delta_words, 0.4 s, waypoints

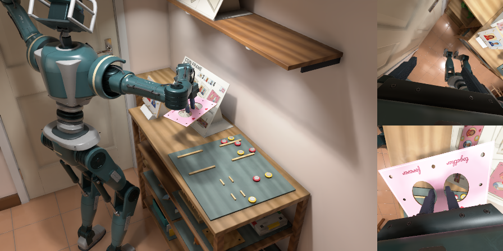R -5 901 1500, 11 99 6, 67 -12 73, 27. L -610 556 1915, 0 100 0, 81 0 -59, 110. Base. Camera 1879, -1 55 83, 100 1 0

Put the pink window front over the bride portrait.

R left 84 up 53 away 115 tipaway 1 ccw 21 tipright 12 close 27 L right 0
